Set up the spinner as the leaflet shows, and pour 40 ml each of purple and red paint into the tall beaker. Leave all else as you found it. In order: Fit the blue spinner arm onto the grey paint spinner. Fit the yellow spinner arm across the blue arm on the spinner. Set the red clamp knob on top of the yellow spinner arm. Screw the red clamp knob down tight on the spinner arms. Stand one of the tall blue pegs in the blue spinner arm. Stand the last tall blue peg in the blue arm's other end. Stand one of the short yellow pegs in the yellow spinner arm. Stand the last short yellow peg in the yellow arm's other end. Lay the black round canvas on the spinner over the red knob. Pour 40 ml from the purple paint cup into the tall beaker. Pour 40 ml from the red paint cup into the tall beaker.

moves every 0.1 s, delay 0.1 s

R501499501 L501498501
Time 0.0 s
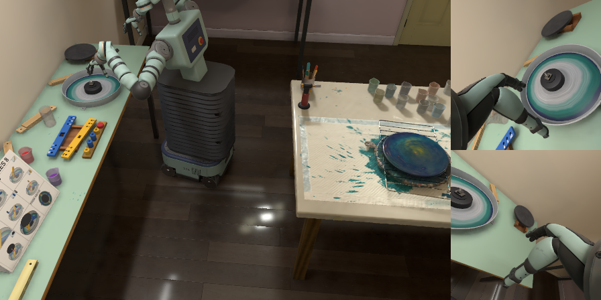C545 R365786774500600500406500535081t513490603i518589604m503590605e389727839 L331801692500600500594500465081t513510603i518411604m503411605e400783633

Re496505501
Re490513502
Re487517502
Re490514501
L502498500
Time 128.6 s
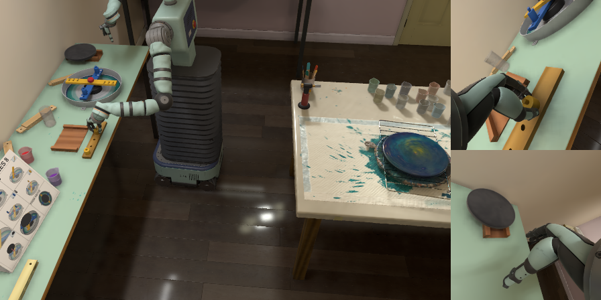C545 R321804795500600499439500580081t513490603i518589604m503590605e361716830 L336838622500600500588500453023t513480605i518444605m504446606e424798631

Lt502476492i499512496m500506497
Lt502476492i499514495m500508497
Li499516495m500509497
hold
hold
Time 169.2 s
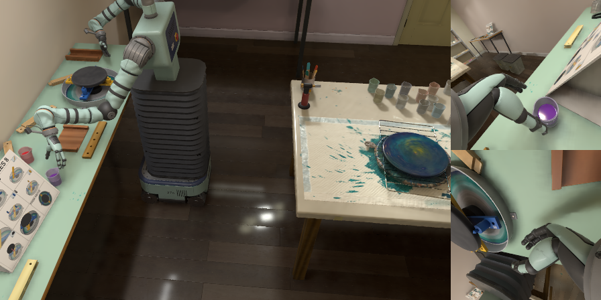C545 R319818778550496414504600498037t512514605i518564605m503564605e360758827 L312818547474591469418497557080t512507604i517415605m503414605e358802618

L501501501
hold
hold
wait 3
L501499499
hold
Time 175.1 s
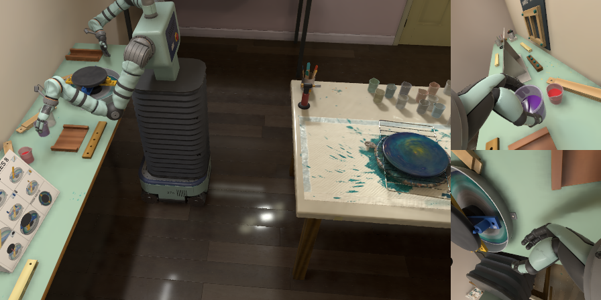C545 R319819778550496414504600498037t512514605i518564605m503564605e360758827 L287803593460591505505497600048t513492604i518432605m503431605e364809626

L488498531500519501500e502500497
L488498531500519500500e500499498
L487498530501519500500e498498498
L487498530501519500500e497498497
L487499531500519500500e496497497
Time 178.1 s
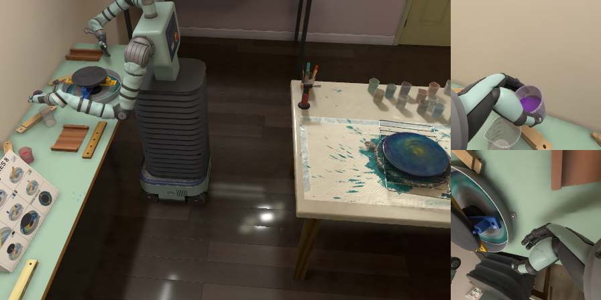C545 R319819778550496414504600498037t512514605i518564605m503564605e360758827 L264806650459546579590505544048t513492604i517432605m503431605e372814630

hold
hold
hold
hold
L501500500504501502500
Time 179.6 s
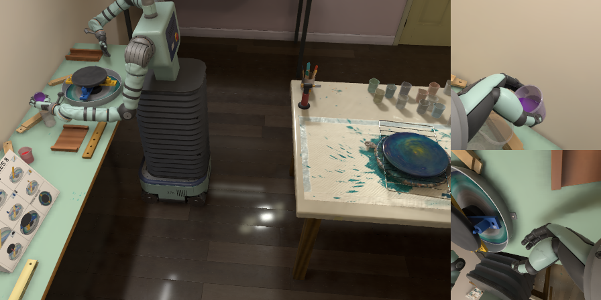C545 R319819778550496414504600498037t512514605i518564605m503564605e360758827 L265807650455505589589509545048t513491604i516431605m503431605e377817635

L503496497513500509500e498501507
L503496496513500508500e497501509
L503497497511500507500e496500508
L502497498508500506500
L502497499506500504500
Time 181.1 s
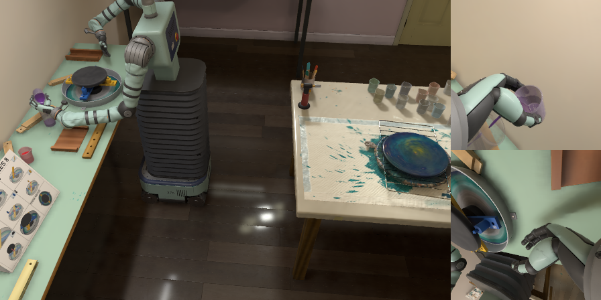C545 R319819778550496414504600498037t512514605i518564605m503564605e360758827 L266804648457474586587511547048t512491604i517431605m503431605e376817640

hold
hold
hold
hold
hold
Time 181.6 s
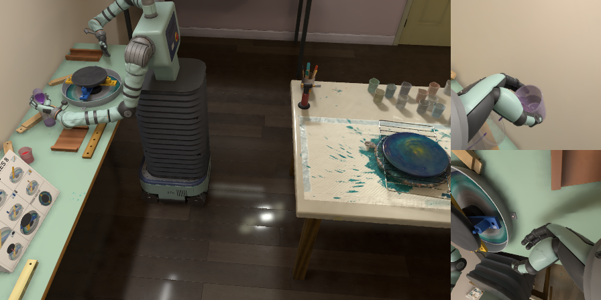C545 R319819778550496414504600498037t512514605i518564605m503564605e360758827 L266804648457474586587511547048t513491604i517431605m504431605e376817640

hold
hold
hold
hold
hold
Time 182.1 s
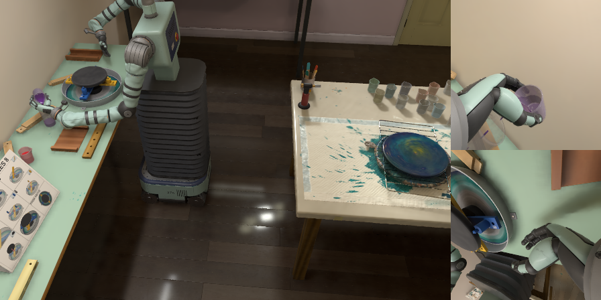C545 R319819778550496414504600498037t512514605i518564605m503564605e360758827 L266804648457474586587511547048t513491604i517431605m504431605e376817640

L500499500496500497500e502499487
L499500502490500494500
L499501502487500492500
L499501502485500491500
L499501503485500490500
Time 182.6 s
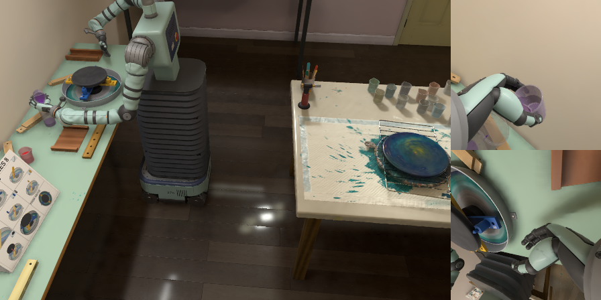C545 R319819778550496414504600498037t512514605i518564605m503564605e360758827 L265806649455492589588510546048t513491604i517431605m504431605e377816632

L499501503485500490500
L500501502484500491500t500478496
L501499501484501491500
L501495501485501490500e492487483
L500492501486500491500e490492492
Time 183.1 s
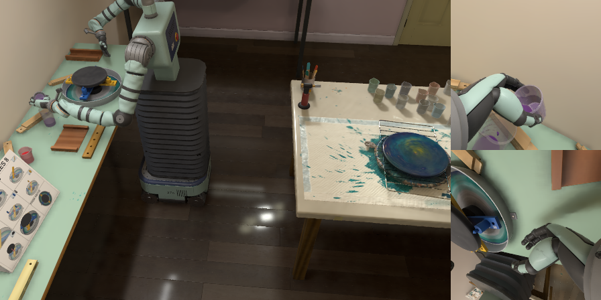C545 R319819778550496414504600498037t512514605i518564605m503564605e360758827 L265808651457527586590507543048t512491604i517431605m504431605e377808612

L500491500489499493500
L500493499492499495500
L501495500
L501497500
hold
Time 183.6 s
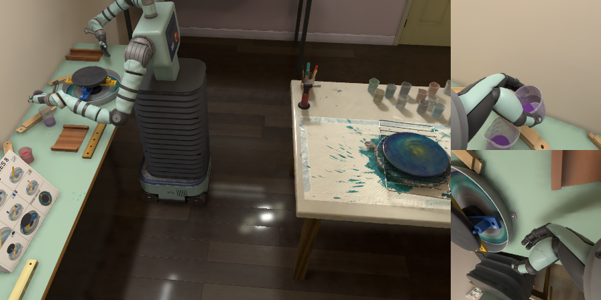C545 R319819778550496414504600498037t512514605i518564605m503564605e360758827 L264806650460543581590504543048t512491604i517431605m504431605e374806610

hold
hold
hold
hold
hold
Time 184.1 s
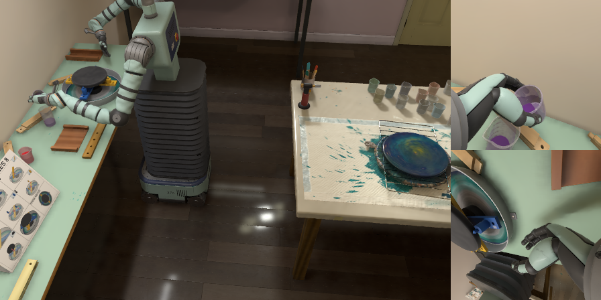C545 R319819778550496414504600498037t512514605i518564605m503564605e360758827 L264806650460543581590504543048t512491604i517431605m504431605e374806610

Lt502478497
L501498500499500499500
L501497500496500498500
L501496500493500496500
L501495501489501493500
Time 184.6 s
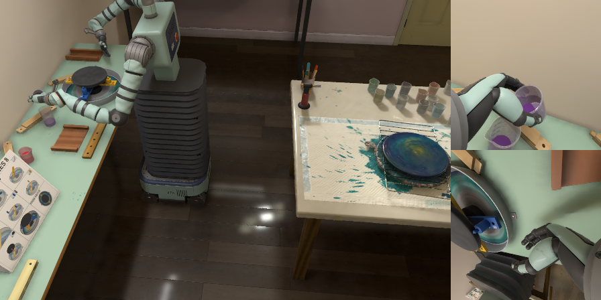C545 R319819778550496414504600498037t512514605i518564605m503564605e360758827 L264806650461548579590504543048t512491604i517432605m504431605e373805610

L500495501486501491500
L500494501484500490500
L501494501484500490500
L500494500484500490500
L500494501484500490500
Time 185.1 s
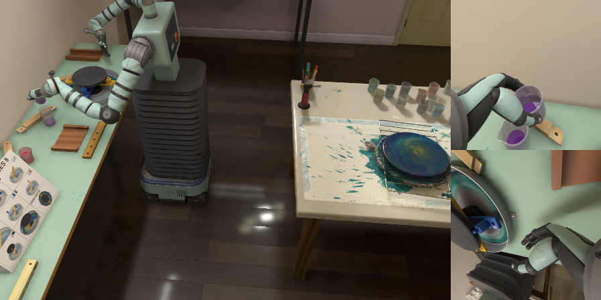C545 R319819778550496414504600498037t512514605i518564605m503564605e360758827 L264805651472573562591499542048t512491604i517432605m504431605e365799607

L501495501485500490500
L502496499485499491500
L503496493487496492500
L506496487491492494500
L510497479495488496500
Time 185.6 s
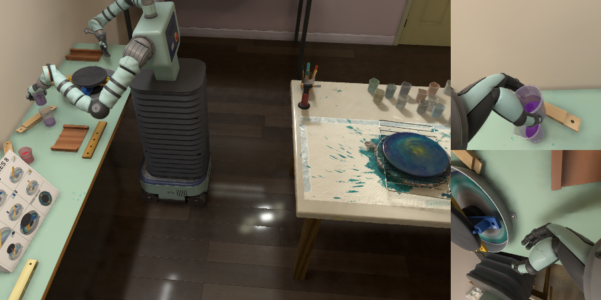C545 R319819778550496414504600498037t512514605i518564605m503564605e360758827 L265804648484590539588496547048t512491604i517432605m504431605e354791607

L513498472498485498500
L515498468499483499500
L515499468500482500500
L515499468500481500500
L515499467500481500500
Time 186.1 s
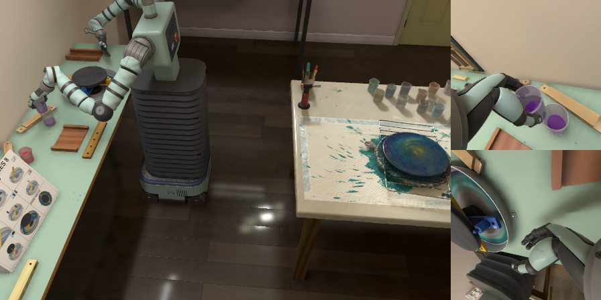C545 R319818778550496414504600498037t512514605i518564605m503564605e360758827 L272803632475592531570495571048t512491604i517432605m504431605e359791602

L515499468500482500500
L515499468500482500500
L514498468500481500500
L514499468500481499500
L515500468500481499500
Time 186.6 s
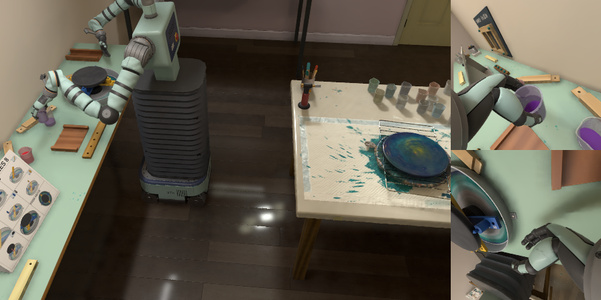C545 R319818778550496414504600498037t512514605i518564605m503564605e360758827 L279803613466592520540495591048t512491604i517432605m504431605e366793599

L515499468499482500500
L514499468499482500500
L514499468500481500500t503478496
L514499468500481500500e503502501
L514499468500481499500e502501500
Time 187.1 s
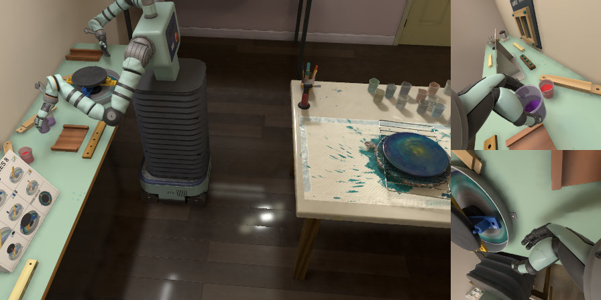C545 R319819778550496414504600498037t512514605i518564605m503564605e360758827 L287803595461592507506495600048t513491604i517431605m504431605e370795599

L514499468500481500500e499505506
L514499468500482500500e495512515
L514499468500482500500e491514520
L514499469499481499500e488511520
L514499469499481499500t500478497e486507518
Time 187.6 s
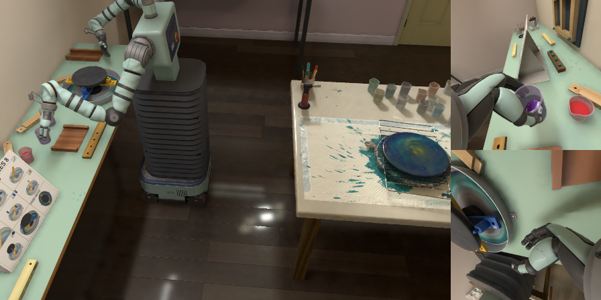C545 R319819778550496414504600498037t512514605i518564605m503564605e360758827 L294803577461592494472494596047t514491604i517431605m504431605e370799604

L514499468500481500500e486503515
L513499468500481500500e485500512
L513499468499481500500e484496509
L513499469499481500500e484494506
L513499469499482500500e484491503
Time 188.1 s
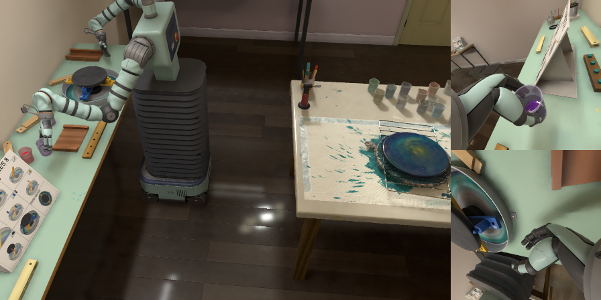C545 R319818778550496414504600498037t512514605i518564605m503564605e360758827 L301803558466592481439494579048t513491605i517431605m504431605e362800611

L513501470500483500500e484490502
L511505472500484500500e486489501
L509513479499488500500e492493499
L506522486499492500500e501499497
L503532492500495500500
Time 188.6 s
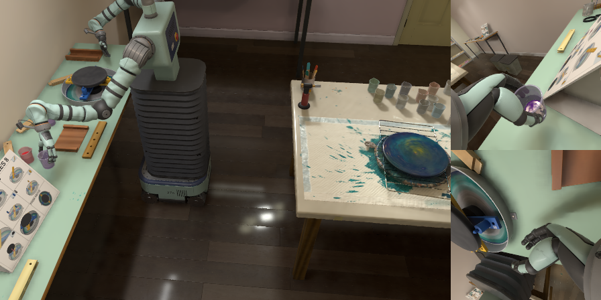C545 R319818778550496414504600498037t512514605i518564605m503564605e360758827 L307808544473592472420494559048t513491605i517431605m504431605e355796611

L502538497
L501541500t499478496
L501538501
L501526501
L501513501
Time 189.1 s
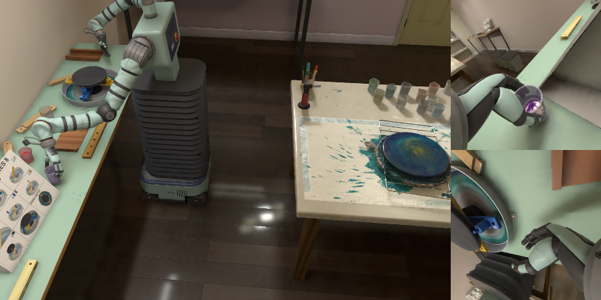C545 R319818778550496414504600498037t512514605i518564605m503564605e360758827 L308829542474592471418495557048t512491604i517431605m504431605e360799611

hold
L501500501
hold
L501498500t502478496
hold
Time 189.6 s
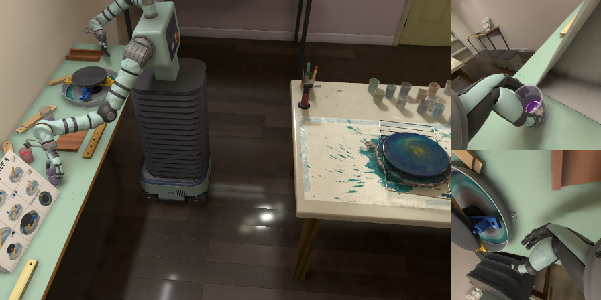C545 R319818778550496414504600498037t512514605i518564605m503564605e360758827 L308832542474592471418494557048t512491604i517431605m504431605e361799611

hold
hold
L501502500e502499497
L501505500e502499497
L501503500e501499499
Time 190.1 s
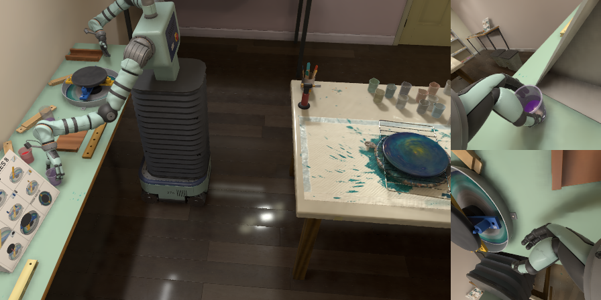C545 R319819778550496414504600498037t512514605i518564605m503564605e360758827 L308833542474592471418495557048t512491604i517431605m504431605e361799610

L501500501
hold
hold
hold
hold
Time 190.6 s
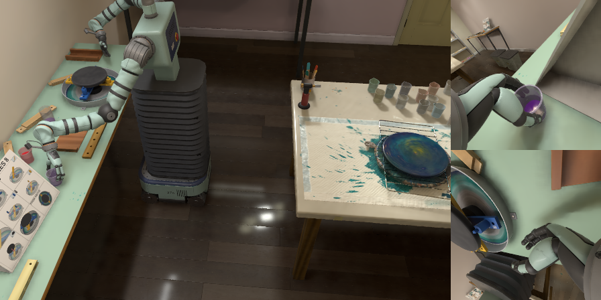C545 R319819778550496414504600498037t512514605i518564605m503564605e360758827 L308834542474592471418495557048t512491604i517431605m504431605e362799610

hold
hold
Lt502478497
hold
Lt502485498i500509499m500506499
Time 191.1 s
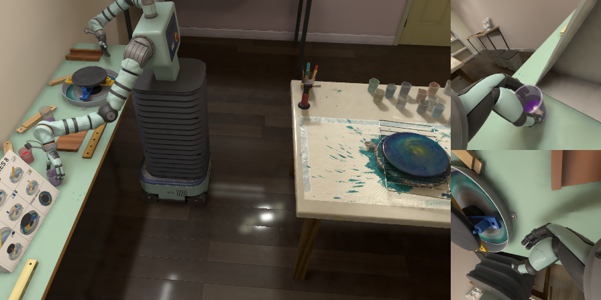C545 R319819778550496414504600498037t512514605i518564605m503564605e360758827 L308834542474592471418495557048t512491604i517431605m504431605e361799610

Lt500495500i500503500m500502500
Lt499500500i500499500m500499500
Lt499501500i500498500m500498500
Lt500501500i500498500m500498500
Lt500502500i500497500m500497500
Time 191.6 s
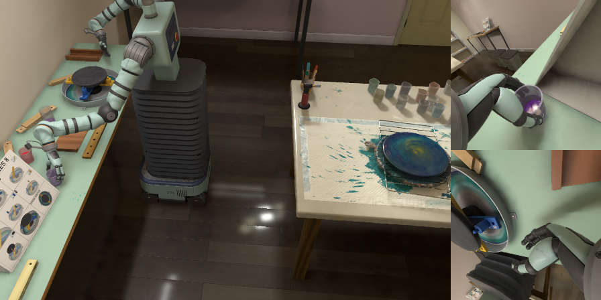C545 R319819778550496414504600498037t512514605i518564605m503564605e360758827 L308834542474592471418495557052t512494604i518429605m504429605e362799610

Lt500506500i500494500m500494500
Lt500508500i500492500m500491500
Lm500493500
Lt500503500
L501496501t500502500i500497500m500498500
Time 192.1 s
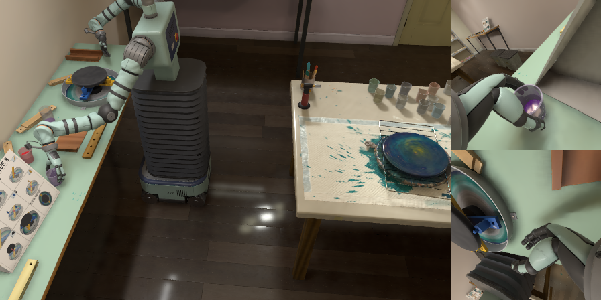C545 R319818778550496414504600498037t512514605i518564605m503564605e360758827 L308834542474592471418494557068t512501604i518421605m504421605e362799610

L504486504t500506500i500493500m500494500
L506477506i500494500
L508473507
L508471507
L506466506
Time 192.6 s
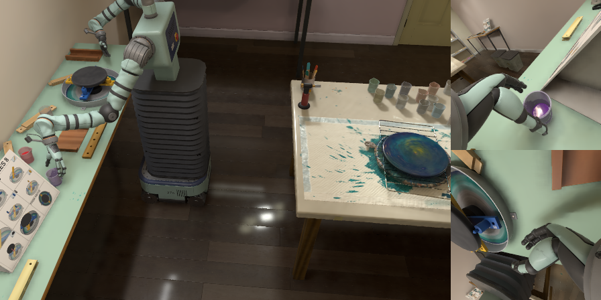C545 R319818778550496414504600498037t512514605i518564605m503564605e360758827 L310824545473592471418494557080t512507604i518414605m504415605e362801612

L502464505499501499500
L495466507499504500500
L487471511500507500500
L478481518500513500500
L471491523499517500500
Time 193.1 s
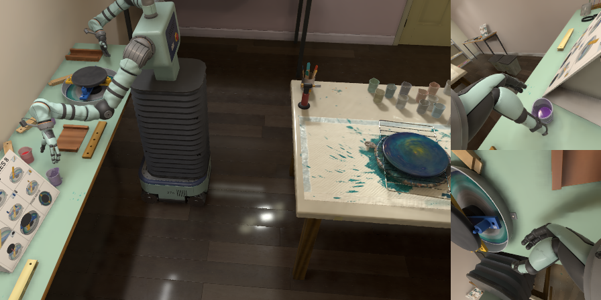C545 R319818778550496414504600498037t512514605i518564605m503564605e360758827 L307808550471592473423495564080t512507604i518414605m504415605e356799616

L467495526499518500500
L467495526500519500500
L467495525500519501500
L468495525499519501500
L467494525499519501500e495495498
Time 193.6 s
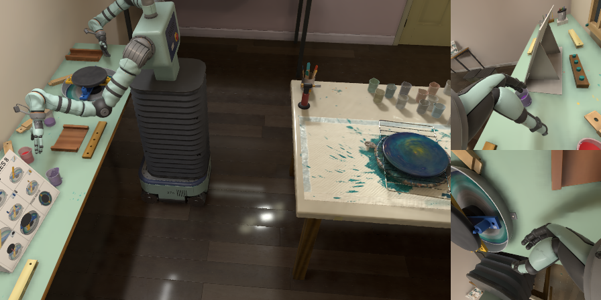C545 R319819778550496414504600498037t512514605i518564605m503564605e360758827 L288805564464592483450496587080t512507604i518414605m504415605e353799619

L468495524500518501500e495493496
L472500522500517501500
L476505518500514501500
L483513513500510501500
L490521508500506501500
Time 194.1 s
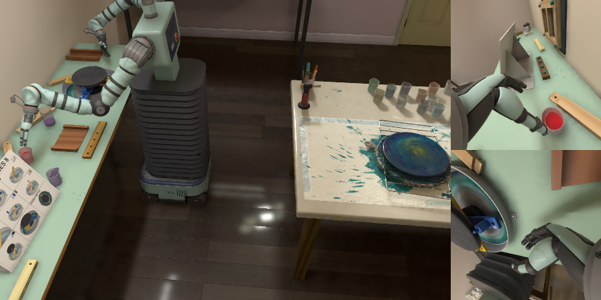C545 R319819778550496414504600498037t512514605i518564605m503564605e360758827 L272806576460591494478497598080t512507604i518414605m504415605e351796618

L496528503500503500500
L500529500
L502519500
L502507500
hold
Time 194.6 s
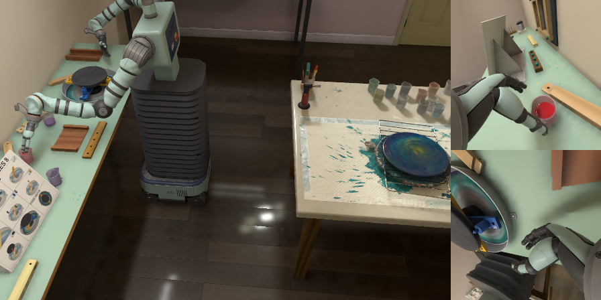C545 R319819778550496414504600498037t512514605i518564605m503564605e360758827 L270819578460592495482497598080t512507604i518414605m504415605e354799618

hold
L500500500
L498508499
L495516499e499497496
L494521499
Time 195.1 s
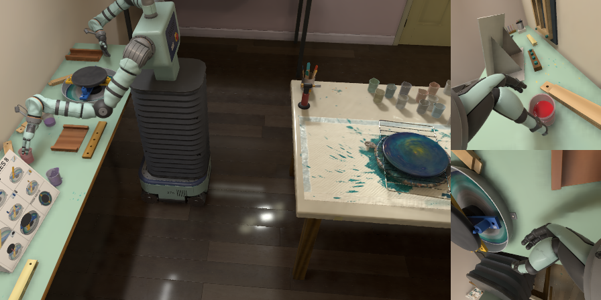C545 R319819778550496414504600498037t512514605i518564605m503564605e360758827 L269822577460591495482497598080t512507604i518414605m504415605e354799618

L494521499t500497500i500503500m500502500
L494516499t500494500i500505500m500504500
L496512500m500504500
L498508500501500501500t500495500i500504500m500505500
L498504500t500495500i500504500m500505500
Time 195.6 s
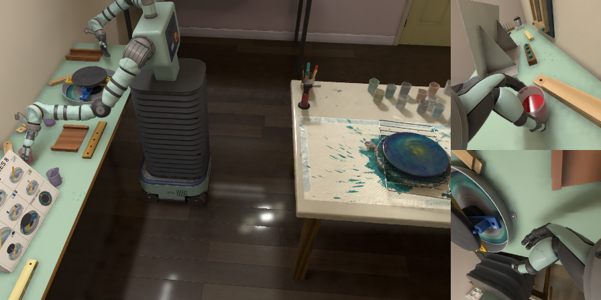C545 R319819778550496414504600498037t512514605i518564605m503564605e360758827 L265833577460591496482497598070t512502604i518419605m504418605e352797617

Lt500494500i500505500m500505500
Lt500495500i500504500m500505500
Lt500495500i500504500m500505500
Lt500495500i500505500m500505500
Lt500495500m500505500
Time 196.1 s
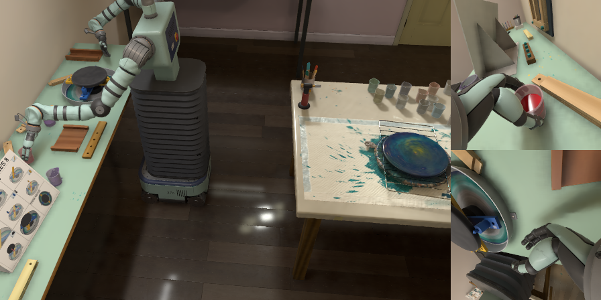C545 R319819778550496414504600498037t512514605i518564605m503564605e360758827 L264833577459591496482496598057t512495604i518426605m504426605e352797617

Lt500495500i500505500m500505500
Lt500501500i500500499m500505500
Lt500497500i500502500m500501500
Lt501488499i500506500m500503499
Lt501479498i500512500m500505499
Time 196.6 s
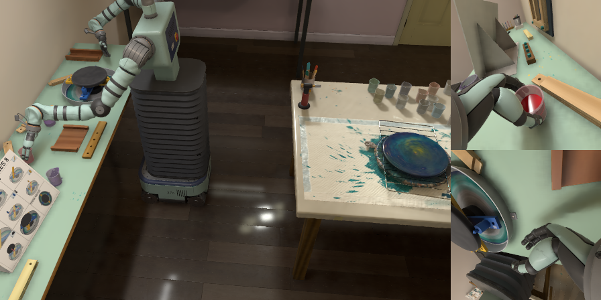C545 R319819778550496414504600498037t512514605i518564605m503564605e360758827 L264833577459591496482496598051t512493604i518429605m504430606e352797617

Lt501478497i500513499m500506499
Lt501478496i499515498m500508498
hold
hold
Lm500508499
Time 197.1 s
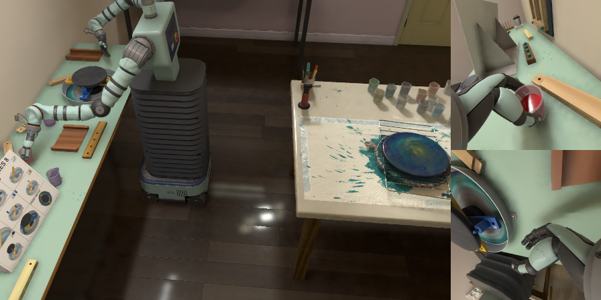C545 R319819778550496414504600498037t512514605i518564605m503564605e360758827 L264833577459591496482496598048t512490604i518430605m503430605e352797617

hold
hold
L501496500
L501488500
L501477500
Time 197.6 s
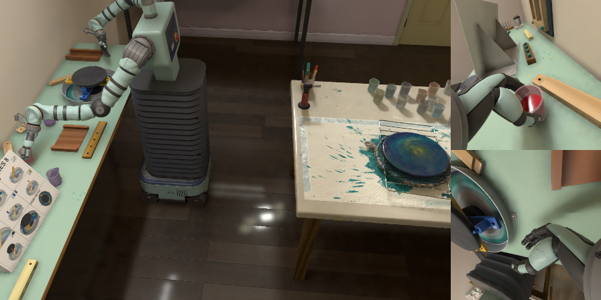C545 R319819778550496414504600498037t512514605i518564605m503564605e360758827 L264833577459591496482496598048t512490604i517430605m503430605e352797617

L502464500
L502455500e493492499
L501453502499501500500e491490499
L501456504500502500500e490491501
L501466510500506500500
